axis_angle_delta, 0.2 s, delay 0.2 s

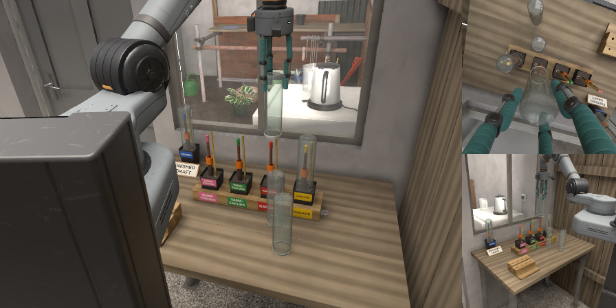R 591 -284 436, 0 0 -100, -70 72 0, 54. Base. Camera -339 -234 723, 87 8 -48, 6 -100 -5

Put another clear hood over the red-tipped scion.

position: 0.0 0.1 -7.6; gripper: 5.1
base: 0.0 0.0 0.0
